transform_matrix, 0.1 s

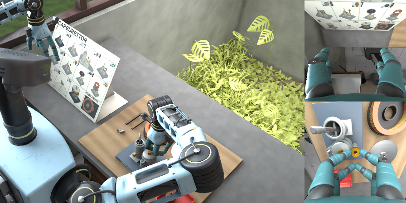R 448 -126 103, 6 0 -100, 100 -7 6, 16, tips 18 -15 130, 19 17 131, -19 6 127, -19 -6 127. L 370 432 275, 0 0 -100, 0 -100 0, 112, tips 19 66 131, 19 -66 131, -19 -66 131, -19 66 131. Base. Camera -143 -593 1054, 55 48 -69, 69 -73 4
right matrix: 0.073 0.995 0.064 0.448 0.997 -0.073 0.000 -0.126 0.005 0.064 -0.998 0.103; gripper: 0.016; thumb: 0.018 -0.015 0.130; index: 0.019 0.017 0.131; middle: -0.019 0.006 0.127; ring: -0.019 -0.006 0.127
left matrix: 1.000 0.000 -0.002 0.370 0.000 -1.000 -0.001 0.432 -0.002 0.001 -1.000 0.275; gripper: 0.112; thumb: 0.019 0.066 0.131; index: 0.019 -0.066 0.131; middle: -0.019 -0.066 0.131; ring: -0.019 0.066 0.131
base: 0.000 0.000 0.000

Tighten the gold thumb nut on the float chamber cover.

right matrix: 0.433 0.899 0.059 0.442 0.901 -0.433 -0.024 -0.125 0.004 0.064 -0.998 0.102; gripper: 0.002; thumb: 0.018 -0.014 0.130; index: 0.019 0.016 0.131; middle: -0.019 0.005 0.127; ring: -0.019 -0.005 0.127
left matrix: 1.000 0.000 -0.001 0.371 0.000 -1.000 -0.001 0.432 -0.001 0.001 -1.000 0.274
